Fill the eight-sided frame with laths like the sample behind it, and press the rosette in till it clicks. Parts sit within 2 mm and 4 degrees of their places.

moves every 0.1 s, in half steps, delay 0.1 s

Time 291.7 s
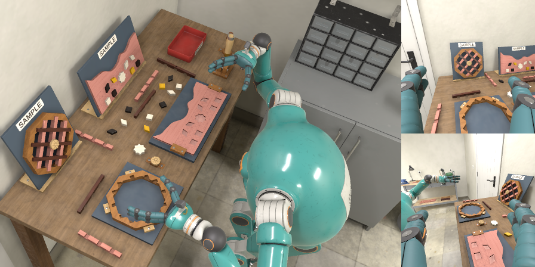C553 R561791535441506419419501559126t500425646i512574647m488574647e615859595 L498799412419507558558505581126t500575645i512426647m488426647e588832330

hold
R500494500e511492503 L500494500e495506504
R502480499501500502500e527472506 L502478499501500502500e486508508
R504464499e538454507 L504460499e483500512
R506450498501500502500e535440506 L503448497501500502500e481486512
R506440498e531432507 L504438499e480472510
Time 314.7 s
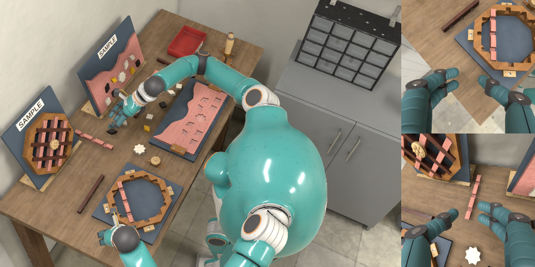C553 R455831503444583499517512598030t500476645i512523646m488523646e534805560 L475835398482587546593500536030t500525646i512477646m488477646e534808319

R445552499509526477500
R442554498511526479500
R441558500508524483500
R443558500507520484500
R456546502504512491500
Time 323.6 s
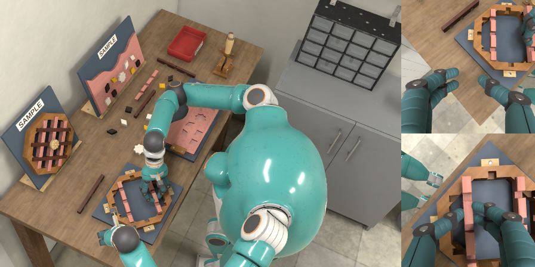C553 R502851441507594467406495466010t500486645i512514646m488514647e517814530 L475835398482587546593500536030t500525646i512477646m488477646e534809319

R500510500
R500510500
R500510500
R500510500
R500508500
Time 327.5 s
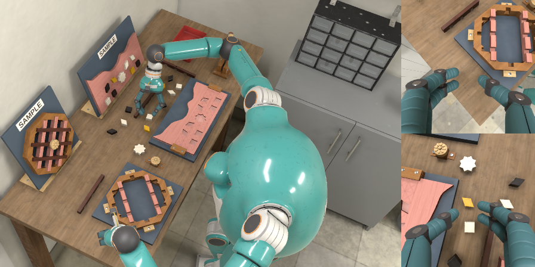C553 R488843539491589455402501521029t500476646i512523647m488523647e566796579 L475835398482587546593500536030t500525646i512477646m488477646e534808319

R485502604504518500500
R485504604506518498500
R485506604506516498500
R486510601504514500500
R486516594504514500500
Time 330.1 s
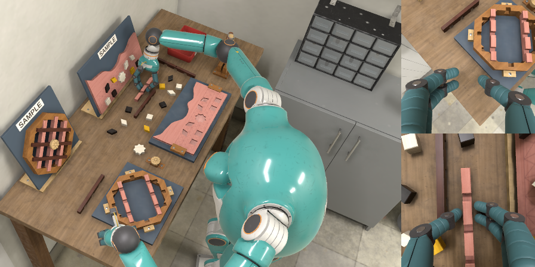C553 R482858576486594470409500541014t500484646i512515647m488515647e563800578 L475835398482587546593500536030t500525646i512477646m488477646e534808319

Rt500503500i500494500m500494500
Rt500502499i500498499m500498499
Rt500506497i500496498m500496498
Rt500509496i500494497m500494497
R499498498t500510496i500493497
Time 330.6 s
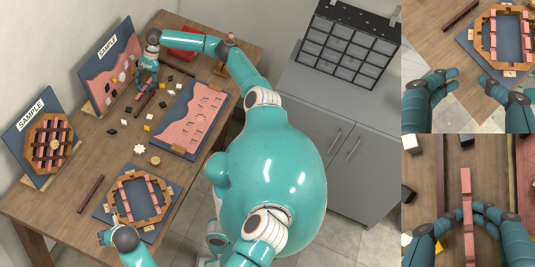C553 R482858576486594470409500541011t500485645i512513647m488514647e563800578 L475835398482587546593500536030t500525646i512477646m488477646e534808319

R499480498t500508497i500494497
R500458496t500506498i500495498m500496498e503472505
R502440473501496502500
R503436444500490500500
R504454417500486500500
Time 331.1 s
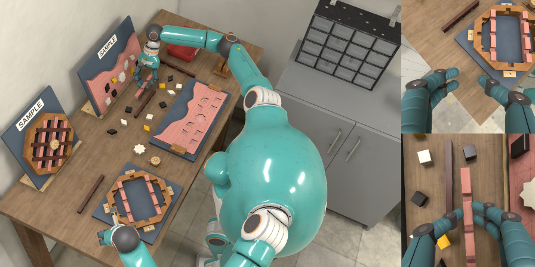C553 R483847570487594469407499538011t500485645i512513647m488514646e565794579 L475835398482587546593500536030t500525646i512477646m488477646e534808319

R505474402500484500500
R505488395500482500500
R506494392500482500500
R506498392499482498500
R505498391497482499500
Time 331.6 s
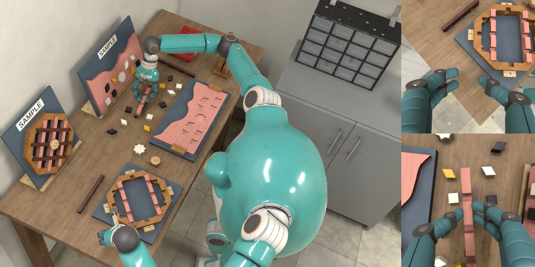C553 R485843539493594468402500520011t500485645i512513647m488514646e561795578 L475835398482587546593500536030t500525646i512477646m488477646e534808319

R505496391498482501500
R507498391500482500500
R506498392500482500500
R506498392500482500500
R506496392500482500500
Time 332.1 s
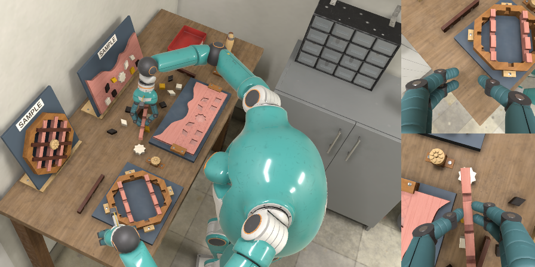C553 R486843509498594467400499504011t500485645i512513647m488514646e549802571 L475835398482587546593500536030t500525646i512477646m488477646e534808319

R505496391498482501500
R506498392497482499500
R506498392499482498500
R507498391500482500500
R506498392498482501500
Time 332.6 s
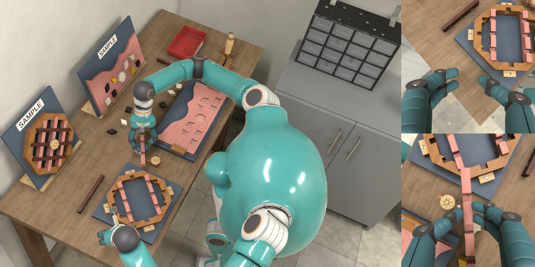C553 R488842479504594467401500486011t500485645i512513647m488514646e531808556 L475835398482587546593500536030t500525646i512477646m488477646e534808319

R505498391498482501500e439504430
R505496391500482500500
R506498392500482500500
R507500394498482501500
R506506397498484501500
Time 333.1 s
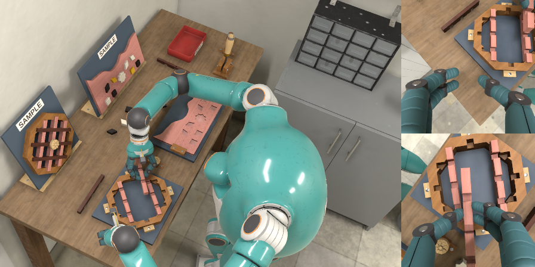C553 R489842452510594468404500471011t500485645i512513647m488514646e516809535 L475835398482587546593500536030t500525646i512477646m488477646e533808319

R507512406500486500500
R504520431
R503522460
R501514483498500501500
hold
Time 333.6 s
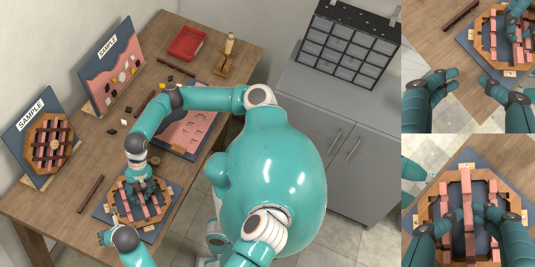C553 R490847436512594468406500465011t500485645i512513647m488514646e512810521 L475835398482587546593500536030t500525646i512477646m488477646e533809319

hold
hold
R500502500
R500508500
R501510502501502502500
R501510502
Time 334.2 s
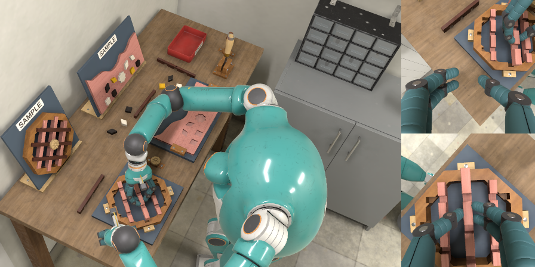C553 R491848436511594468406499466011t500485645i512513647m488514646e512811521 L475835398482587546593500536030t500525646i512477646m488477646e534809319

R500510500
R500512500502500499500
R500512500
R500512500
R500510500
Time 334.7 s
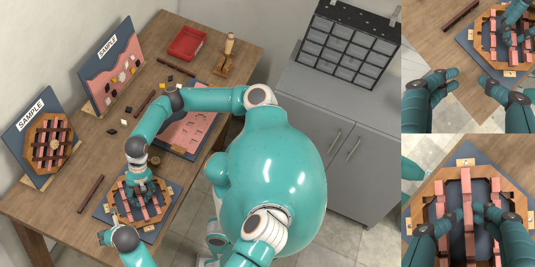C553 R491851436511594469406500466011t500485645i512513647m488514646e513813521 L475835398482587546593500536030t500525646i512477646m488477646e534809319

R500510500
R500512500
R500512500
R500508500
hold
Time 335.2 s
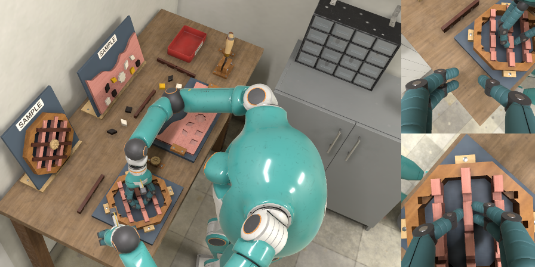C553 R490854436511594469406500466011t500485645i512513647m488514646e513814521 L475835398482587546593500536030t500525646i512477646m488477646e534809319

hold
Rt500505498i500496499m500497499
Rt500502500i500499500m500499500
Rt500499500i500501500m500501500
Rt500498500i500502500m500502500
Rt500496500i500503500m500503500
Rt500496500i500504500m500504500
Rt500493500i500507500m500507500
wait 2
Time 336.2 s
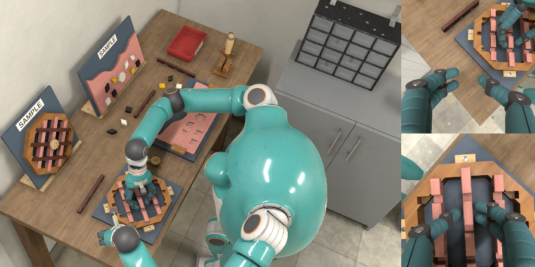C553 R490854436511594469406500466029t500476646i512522647m488522647e513814521 L475835398482587546593500536030t500525646i512477646m488477646e534809319

hold
R500496500
R500480500
R496460500498502501500
R482446502494510499500
R464444504491520496500
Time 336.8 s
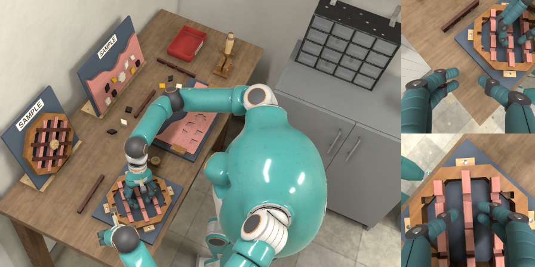C553 R489846436510594467405499469030t500476646i512522647m488523647e512811521 L475835398482587546593500536030t500525646i512477646m488477646e534808319

R449464506486526497500
R440488507485530498500
R434502508487534499500
R432506508489536497500
R430508506492536498500
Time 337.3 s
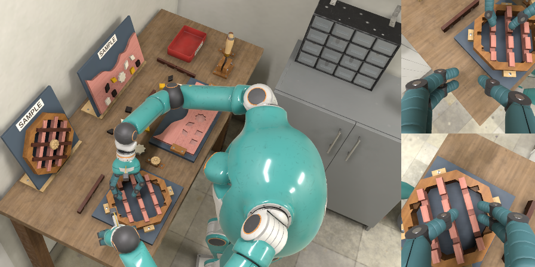C553 R474842438502589455400500494030t500476646i512522647m488523647e513811523 L475835398482587546593500536030t500525646i512477646m488477646e534809319

R430508506497536499500
R429504504503536501500
R429506504506536501500
R428514505507534500500
R428520505507530500500
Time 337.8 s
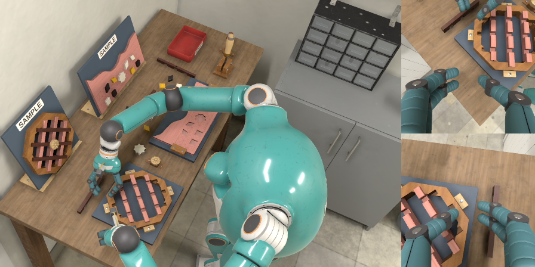C553 R455844440488589457404501528030t500476646i512522647m488523647e510808517 L475835398482587546593500536030t500525646i512477646m488477646e534808319

R446524504504518500500
R466526502503506501500
R482516502
R496504500
hold
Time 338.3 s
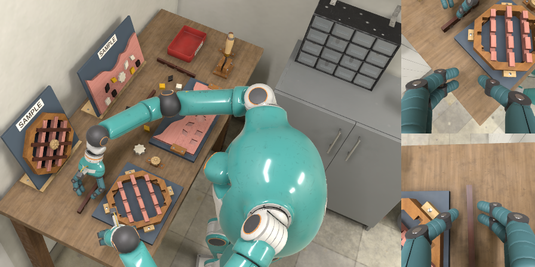C553 R444849441484591461408500538030t500476646i512522647m488523647e509807511 L475835398482587546593500536030t500525646i512477646m488477646e534808319

hold
R499508498505500497500
R497518499511502495500
R497528499511502495500
R497536499508502497500
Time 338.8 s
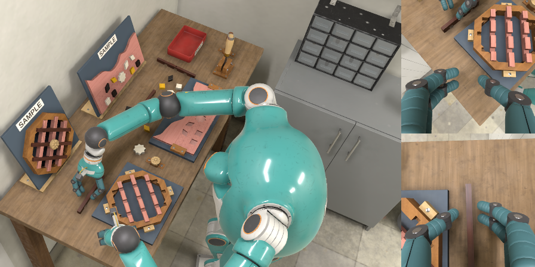C553 R443853441486593467408500539030t500476646i512522647m488523647e508807507 L475835398482587546593500536030t500525646i512477646m488477646e534808319

R500532500
R502526499502500499500
R500516500e499498498
hold
hold
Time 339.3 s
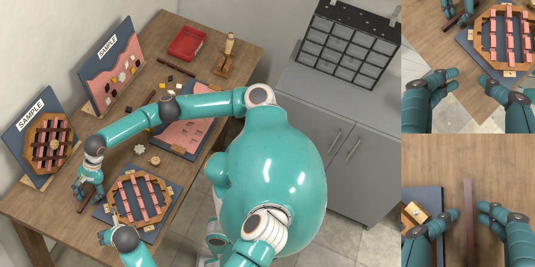C553 R443859441487594469408501539030t500476646i512522647m488523647e509808506 L475835398482587546593500536030t500525646i512477646m488477646e534809319

hold
Rt500505500i500495500m500496500
Rt500506500i500494500m500495500
Rt500506500i500494500m500495500
Rt500506500i500494500m500495500
Rt500506500i500494500m500495500
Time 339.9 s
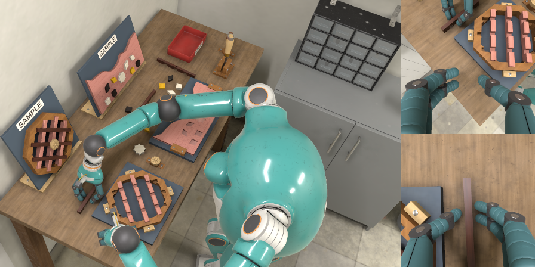C553 R443859441487594469408500539017t500483646i512516647m488517647e509808506 L475835398482587546593500536030t500525646i512477646m488477646e534809319

Rt500506500i500494500m500495500
Rt500506500i500494500m500495500
Rt500500499i500499499m500495500
Rt500503498i500496498m500498499
Rt500507497i500494497m500497498
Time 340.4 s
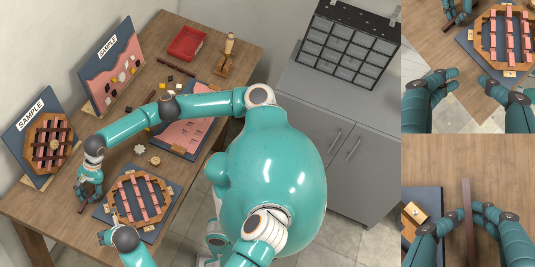C553 R443859441487594469408500539010t500486646i512512647m488513647e509808506 L475835398482587546593500536030t500525646i512477646m488477646e534809319

Rt500511496i500492497m500495497
Rm500494498
R500496500i500492497
R500478500
R503456501501502502500m500493497
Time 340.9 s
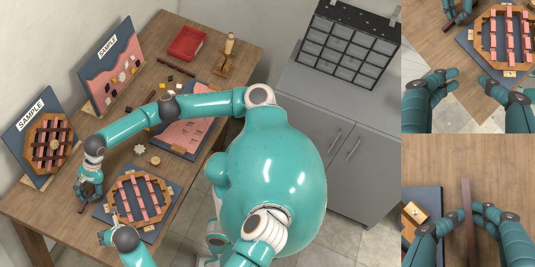C553 R443857441487594469408500539008t500488645i512512647m488513647e508807506 L475835398482587546593500536030t500525646i512477646m488477646e534809319

R515440505501512502500
R529434508500522500500
R539450513499530498500
R547472515499536498500
R550488516500538500500
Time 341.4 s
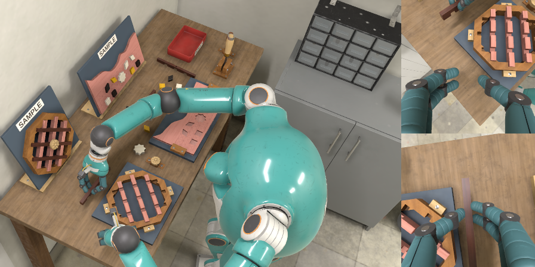C553 R450844443481594471417500555008t500488645i512512647m488513646e509805516 L475835398482587546593500536030t500525646i512477646m488477646e534809319

R551492513500538500500
R551496513500538500500
R550494516500538500500
R552496515499538498500e508506521
R552498515499538498500
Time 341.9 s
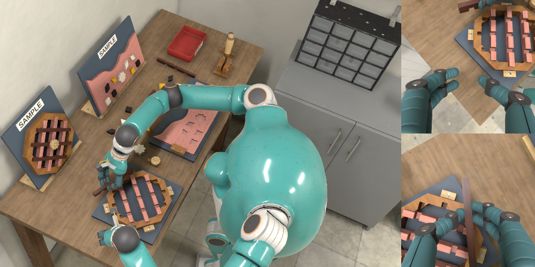C553 R464842447472594480441500581008t500488645i512512647m488513646e512808523 L475835398482587546593500536030t500525646i512477646m488477646e534809319

R553502514500536500500
R555510515500532500500
R545518512499520498500
R531522509499508498500
R516516507
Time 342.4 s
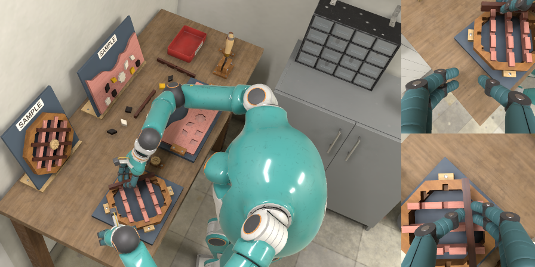C553 R478845451468594487465501594008t500488645i512512647m488513646e515814527 L475835398482587546593500536030t500525646i512477646m488477646e534809319

R506506501
R501502497502500499500
R499500498
hold
hold
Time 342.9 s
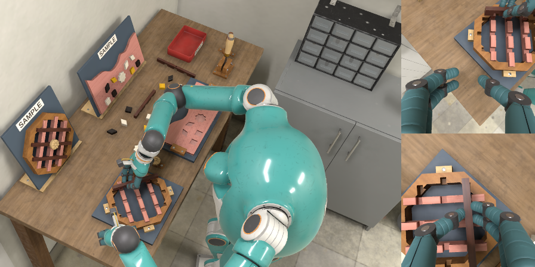C553 R478846451468594488465501594008t500488645i512512647m488513646e515814526 L475835398482587546593500536030t500525646i512477646m488477646e534809319

hold
R500502500500502500500
R500506500
R500510500502502499500
R499510498502504499500
R499510498
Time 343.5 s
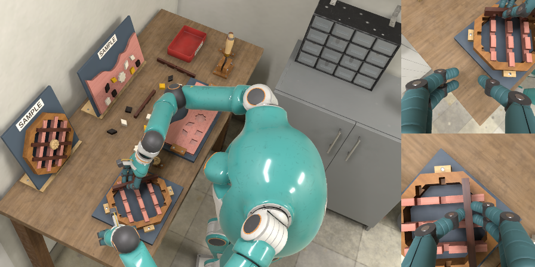C553 R478847451469594489467500594008t500488645i512512647m488513646e515815526 L475835398482587546593500536030t500525646i512477646m488477646e534809319

R500510500502504499500
R500510500
R500510500
R500512500
R500510500
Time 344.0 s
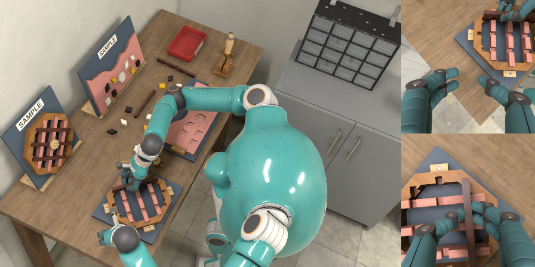C553 R478850451469595490469499595008t500488645i512512647m488513646e516816525 L475835398482587546593500536030t500525646i512477646m488477646e534809319

R500510500
R500510500
R500508500
hold
hold
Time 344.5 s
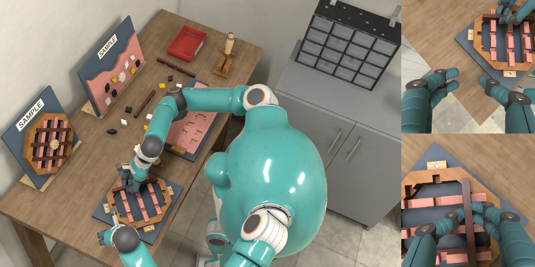C553 R478852451469594490469499595007t500488645i512512647m488513646e516817525 L475835398482587546593500536030t500525646i512477646m488477646e534808319

Rt500507497i500494498m500495498
Rt500502499i500498499m500498499
Rt500499500i500501500m500501500
Rt500498500i500502500m500502500
Rt500497500i500504500m500503500
R500502500t500496500i500505501m500504500
